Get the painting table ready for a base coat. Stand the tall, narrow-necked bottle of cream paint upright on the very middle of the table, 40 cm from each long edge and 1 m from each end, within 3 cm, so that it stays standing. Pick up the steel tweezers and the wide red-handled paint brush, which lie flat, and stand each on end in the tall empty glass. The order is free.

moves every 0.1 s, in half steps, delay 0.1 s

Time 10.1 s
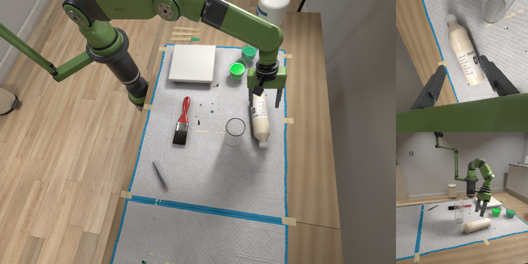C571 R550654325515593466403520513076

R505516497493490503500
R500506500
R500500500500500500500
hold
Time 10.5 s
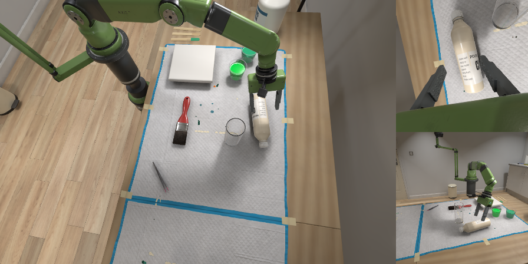C571 R552659324515591461401517501076

hold
R498508500
R498518500
R498536500
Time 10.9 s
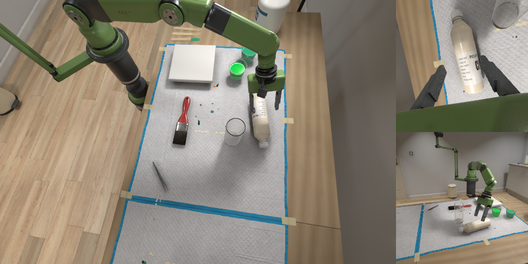C571 R552660324515591461401517501076

R500548500500498500500
R500554500
R500548500
R500540500
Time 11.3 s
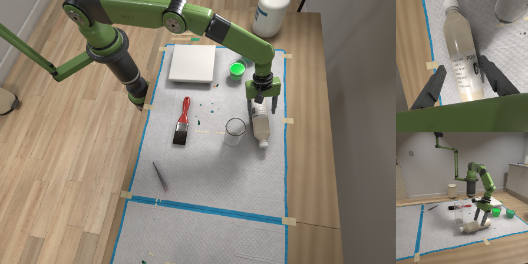C571 R551669324516591461401517500076

R500530500
R500520500
R500512500
hold
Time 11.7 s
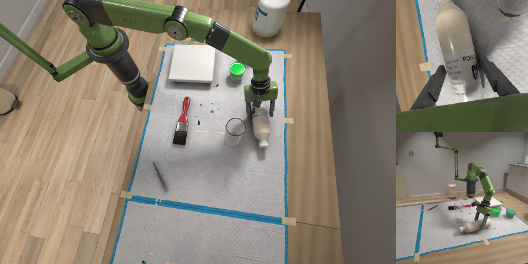C571 R551675324516591461401517500076

hold
R500500500500500500473
hold
hold
hold
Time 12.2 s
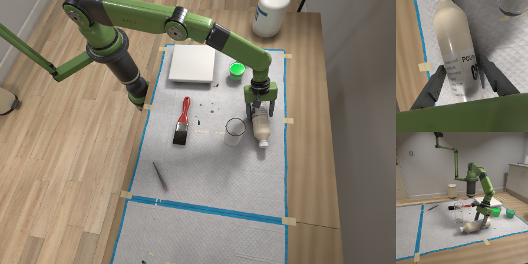C571 R551676324516591461401517500073

hold
hold
hold
hold
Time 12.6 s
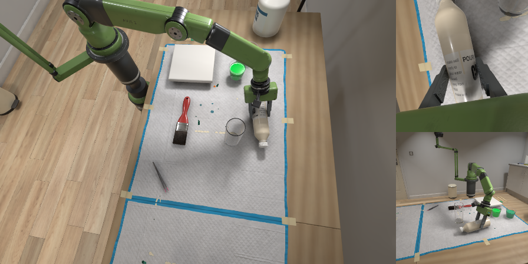C571 R551676324516591461401517500055

hold
R500500500500500500492
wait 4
R500496500
R499490504500502500500
R500478518500506500500
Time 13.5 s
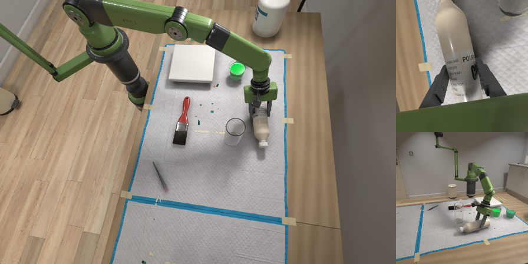C571 R551676324516591461401517500055

R500466537500510502500
R499468553500518502500
R493480564500526502500
R484490566500536502500
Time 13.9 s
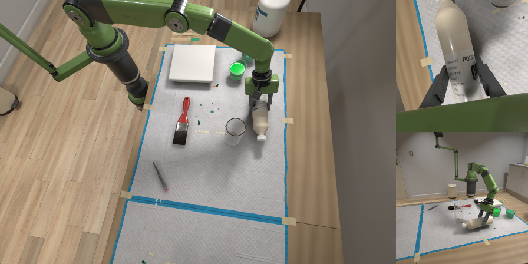C571 R551671331512591460402516508055

R474496564500548502500
R457498550500560500500
R442498533498566500500
R436498505498556500500
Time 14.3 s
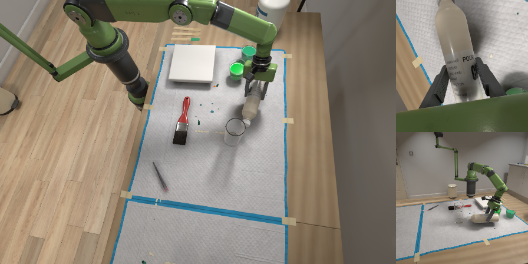C571 R545670344497591459410515540055

R437498481498538500500
R438498466498518500500
R437498468498504500500
R437502481498492500500
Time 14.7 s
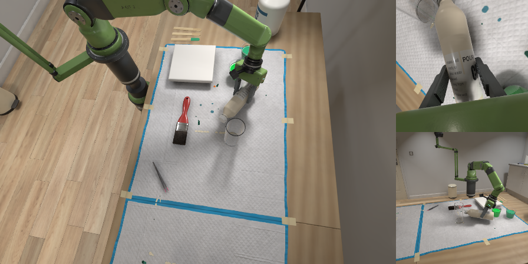C571 R532670341486591461426517565055

R440506494500484500500
R454516503500486500500
R471524504500492502500
R487520503500496502500
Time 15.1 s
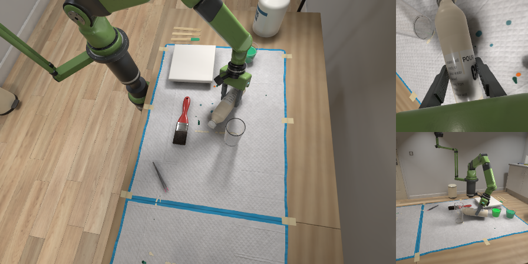C571 R520672339490591460421518559055

R496510501
hold
hold
R500498500498500502500
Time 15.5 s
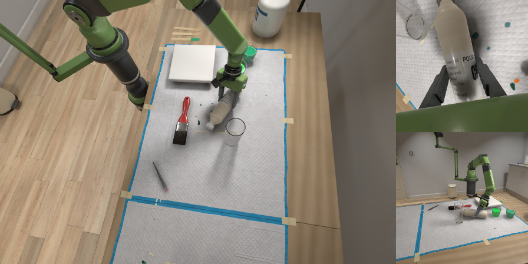C571 R518675339491591460420517557055

hold
hold
R500500500500500500528
hold
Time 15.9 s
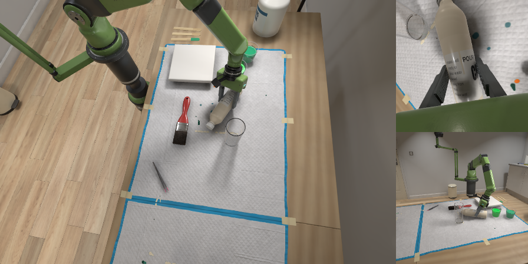C571 R518675339490591459420517557055

hold
R500500502
hold
hold
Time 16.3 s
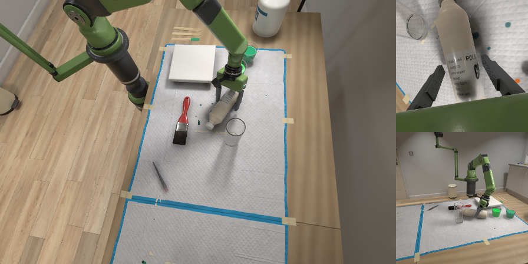C571 R519675339490591459420517557083

R498496500
R498490500
R497476495504500499500
R495462493513498497500
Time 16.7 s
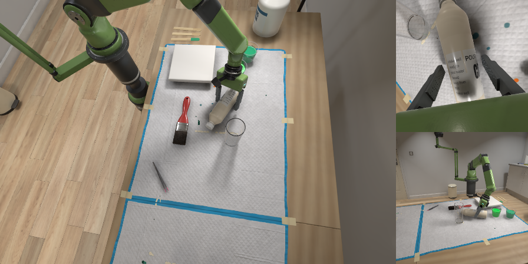C571 R518674339490591459420517557083

R490454488524498495500
R485454483536498493500
R483458482541496490500
R487466485541496490500
